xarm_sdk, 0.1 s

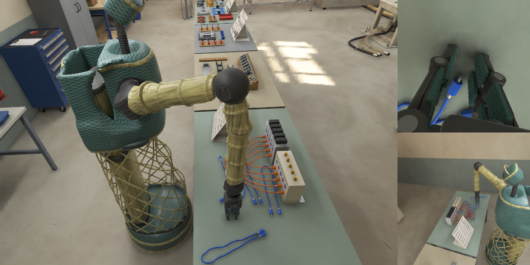R 484 -526 21, -1 0 -100, -100 6 1, 27. Base. Camera 307 -1196 1141, 4 76 -65, 99 -10 -5
arm.set_servo_cartesian([484.0, -526.5, 20.9, 179.3, -0.2, -93.2])
arm.set_gripper_position(205)
base.move(0.0, 0.0, 0.0)

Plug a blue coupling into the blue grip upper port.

arm.set_servo_cartesian([484.7, -517.5, 21.6, 179.3, -0.7, -93.2])
base.move(0.0, 0.1, 0.0)
